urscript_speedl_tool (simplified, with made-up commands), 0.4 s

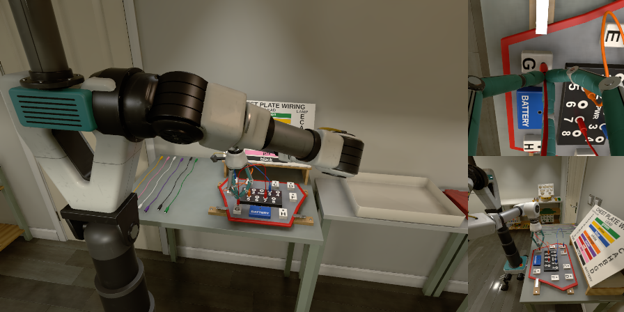R 29 603 830, 8 100 5, 57 -9 81, 2, tips 0 -9 199, 7 1 200, -2 5 199. Base. Camera 1549, 1 46 89, 100 -2 0

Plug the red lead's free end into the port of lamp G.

speedl(in_tool([0.003, -0.003, 0.017, 0.17, 0.10, 0.00]), a=5)
rq_move(255)
set_thumb([0.000, 0.000, 0.000])
set_index([0.000, 0.000, 0.000])
set_middle([0.000, 0.000, 0.000])
set_base([0.000, 0.000, 0.000])
